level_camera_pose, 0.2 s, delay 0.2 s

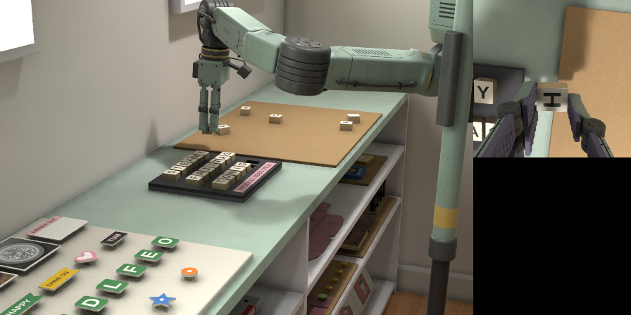R -57 468 1757, -6 100 0, 27 2 96, 29. Base. Camera 547, 0 30 95, 100 0 0
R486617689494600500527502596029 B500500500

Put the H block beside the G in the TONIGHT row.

R497618670498600495449503586000
